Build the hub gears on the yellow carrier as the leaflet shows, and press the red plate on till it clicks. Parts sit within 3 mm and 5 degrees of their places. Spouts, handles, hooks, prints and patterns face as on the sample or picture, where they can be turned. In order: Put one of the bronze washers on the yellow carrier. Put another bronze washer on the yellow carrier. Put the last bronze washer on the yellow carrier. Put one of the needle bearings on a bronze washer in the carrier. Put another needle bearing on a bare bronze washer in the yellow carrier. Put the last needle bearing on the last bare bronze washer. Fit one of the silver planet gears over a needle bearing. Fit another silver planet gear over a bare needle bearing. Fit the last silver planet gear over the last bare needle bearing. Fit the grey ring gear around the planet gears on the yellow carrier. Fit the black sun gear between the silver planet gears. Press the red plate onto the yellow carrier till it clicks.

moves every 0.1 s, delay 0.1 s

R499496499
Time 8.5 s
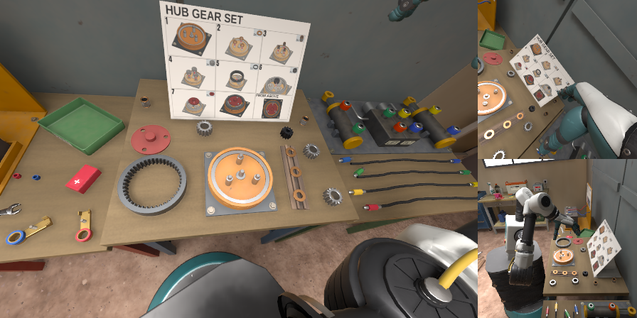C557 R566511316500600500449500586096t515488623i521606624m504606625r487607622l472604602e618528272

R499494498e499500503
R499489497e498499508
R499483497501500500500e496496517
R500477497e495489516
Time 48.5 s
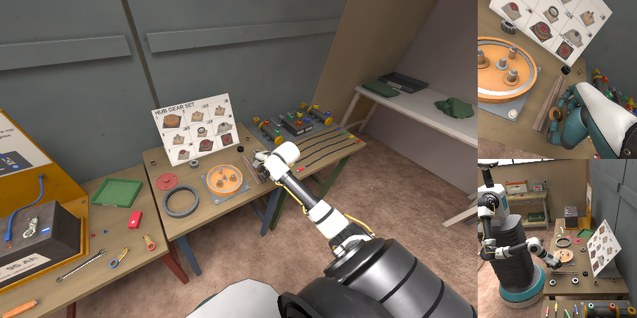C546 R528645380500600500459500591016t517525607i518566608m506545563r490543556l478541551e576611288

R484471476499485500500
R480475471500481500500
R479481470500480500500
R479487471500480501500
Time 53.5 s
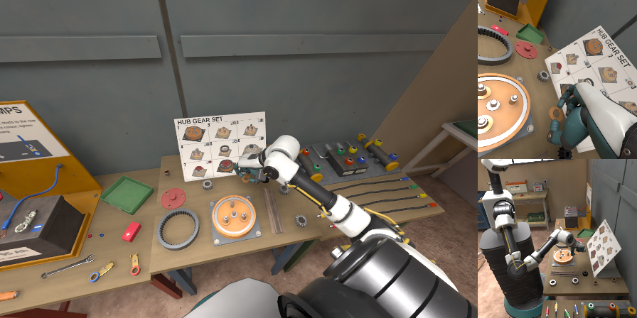C546 R511631354500600500415500553015t517525607i517567610m506545563r490543556l478541551e586603288

R479502472500481500500
R479505472500481500500
R481509474500482500500
R486513480499487500500
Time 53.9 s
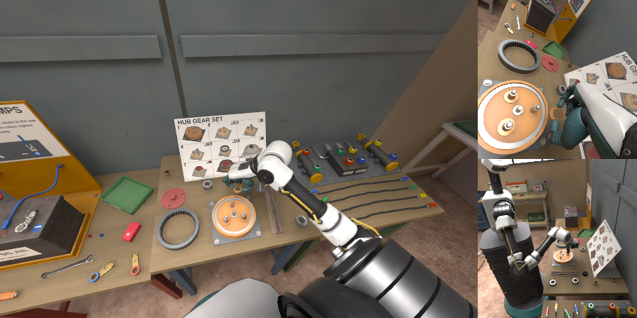C546 R502632343500600500404500529015t517525607i517567610m506545563r490543556l478541551e578611284

R491516488499492500500
R496511494
R498504497500499500500
R500499499
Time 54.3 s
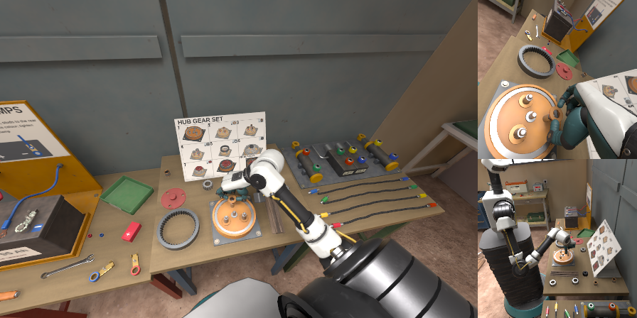C546 R498638338500600499401500516015t517525607i517567610m506545563r490543556l478541551e570618280

hold
hold
R499502500
R500506500
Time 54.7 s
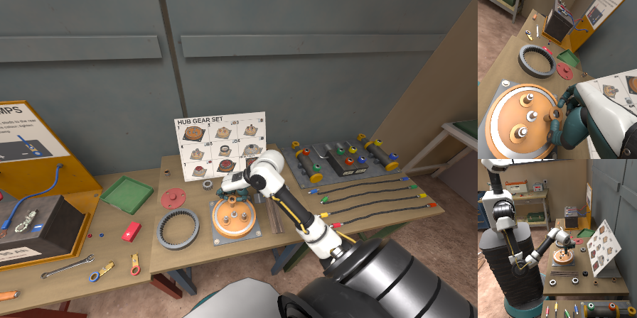C546 R499638338500600500401500515015t517525607i517567610m506545563r490543556l478541551e570618279

R500508499
R500506499
R499505499
R499504500
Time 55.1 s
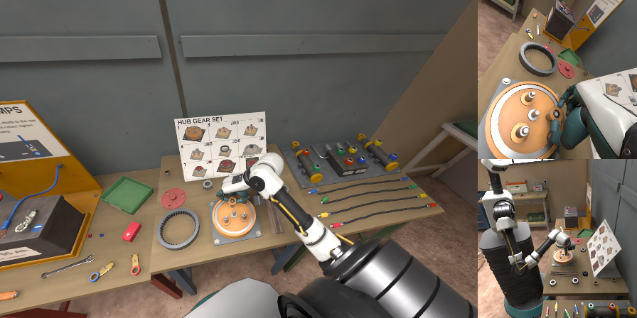C546 R499641338500600499401500515015t517525607i517567610m506545563r490543556l478541551e569619278

R499503499
R499502499
hold
hold
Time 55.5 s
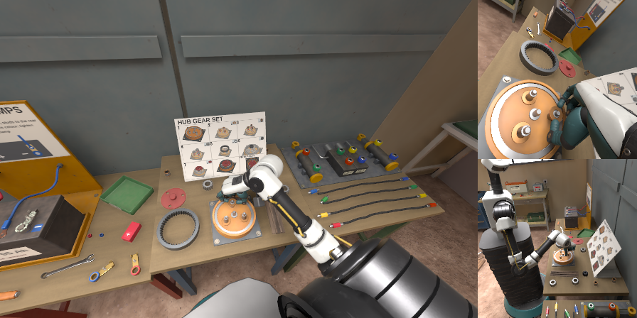C546 R499643338500600499401500515015t517525607i517567610m506545563r490543556l478541551e568620277

Rt498505498i502489494
hold
hold
hold
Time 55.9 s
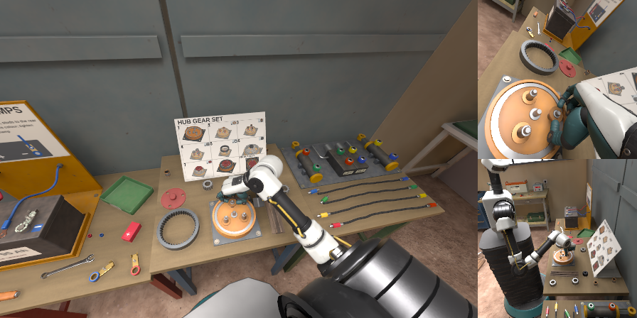C546 R499644338500600500401500515016t516525607i518566609m506545563r490543556l478541551e568620277

hold
R499498500
hold
hold
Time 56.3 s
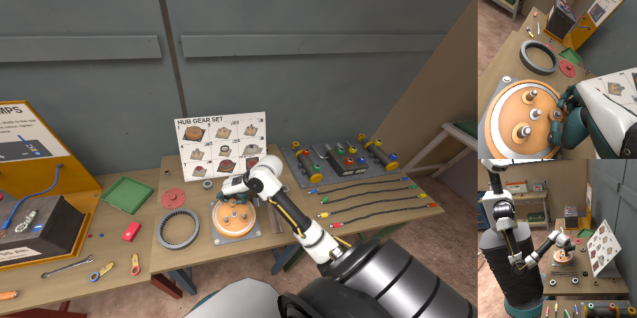C546 R499643338500600500401500515016t516525608i518566609m506545563r490543556l478541551e568620277

R500504500
R500509500
R500512500
R499511500
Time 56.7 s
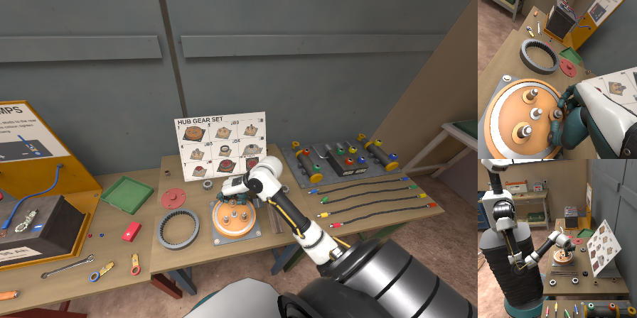C546 R499645338500600500401500515016t516525608i518566608m506545563r490543556l478541551e568620276

R499508500
R500504500t500506496i501490496
R500501500
hold
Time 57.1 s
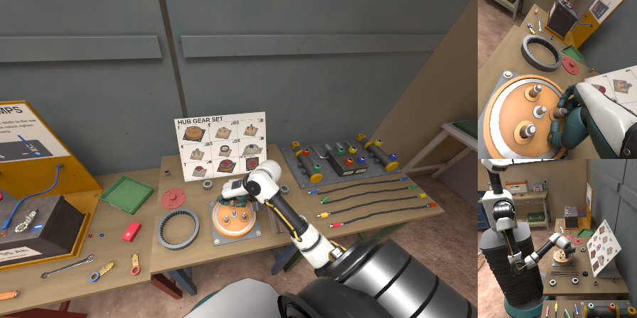C546 R499649338500600500401500515016t516524608i518566608m506545563r490543556l478541551e566621274

hold
Rt499505498i501492497
Rt500502499i501497499
Rt500499500i500501500
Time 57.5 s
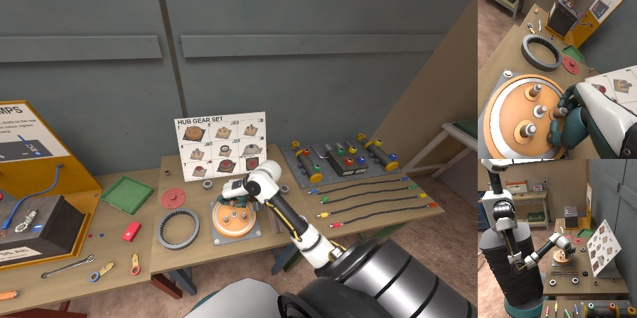C546 R499649338500600499401500515016t517524608i517566608m506545563r490543556l478541551e566621274

Rt500496500i500503500
Rt499494501i499506500
Rt499494500i499509500m500499505r500498504l500500503
Rt499497499i499507499m500498507r500499504l500499503
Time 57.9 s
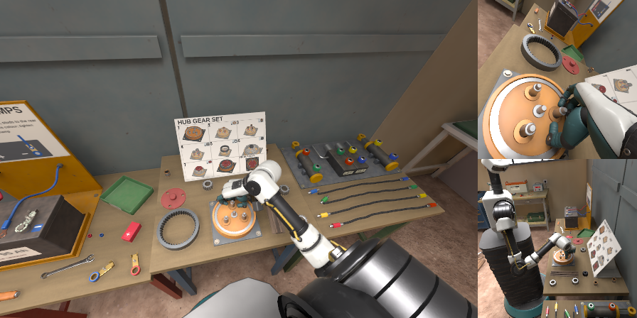C546 R499649338500600500401500515022t517520608i517570609m506545563r490543556l478541551e566621274

Rm500499508r500498507l501498506
Rm500500506l500499504
Rm500501506r500500504l500500503
R499499498m500500505r500500502l500500502
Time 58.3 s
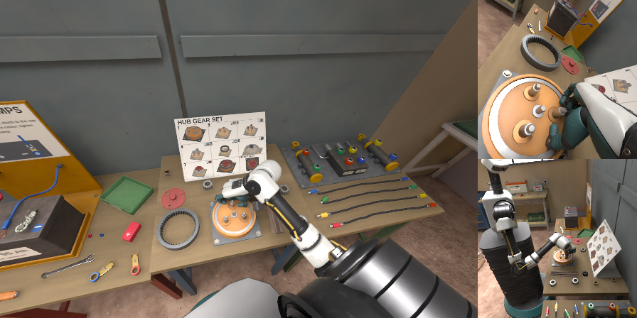C546 R499649338500600500401500515026t516518607i516576608m506543570r490541562l479540556e566621274

R499494498m500501505r500500502
R499486499m500501504
R499475499m500501503r500500502l500500501
R499468499m500499500
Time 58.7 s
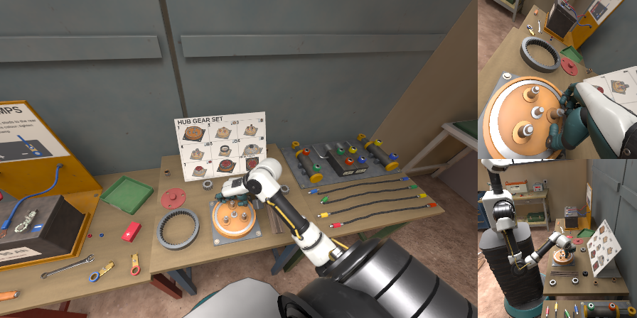C546 R499646338500600499401500516027t516518607i516576608m506544576r490541565l478540558e567621275

R500470499m500499498
R500477500i500499500
R499487499m500500498l501499501
R499494499
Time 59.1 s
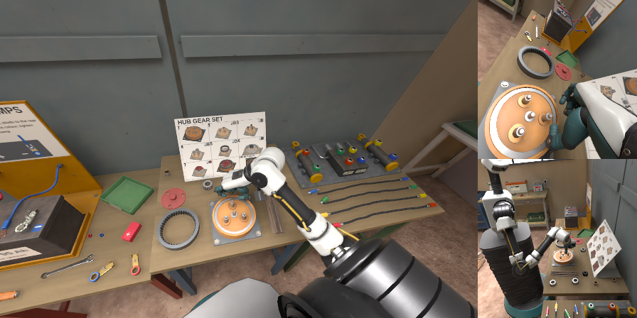C546 R499636338500600500401500515026t516518607i516576608m506543575r490541566l478540559e571617281

hold
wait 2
Rt500500501i500501502m500500501
Rt501496508i500508510m499501511
Rt502486516i501519517m499510532
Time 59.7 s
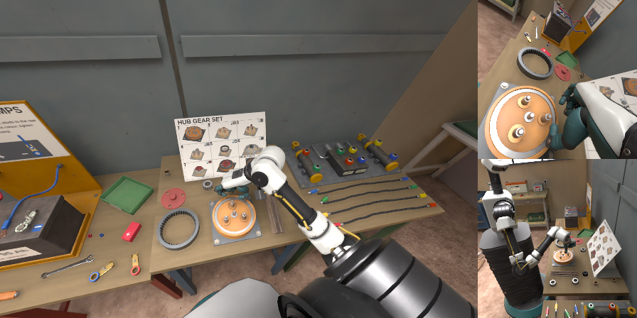C546 R499635338500600499401500515026t516518607i516576609m506543575r490541566l479539560e572616282

Rt498476516i505526514m499538547
Rt498475508i507519506m501559538
Rt500484501i506510500m501553519
Rt499492498i503504499
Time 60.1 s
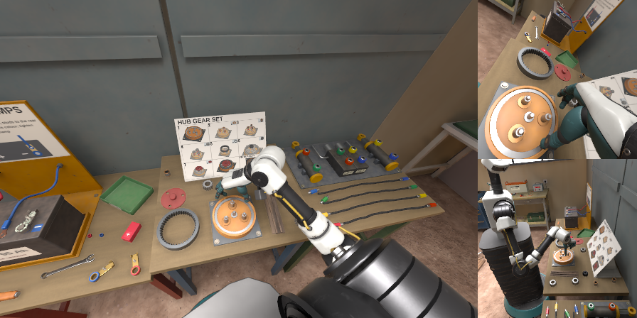C546 R499635338500600499401500515087t516493624i522602625m505587625r490541566l479539560e572616282

Rm501511499
hold
Rt500502501i500499501m500499500
R503496503t500517501i500484501m500487500
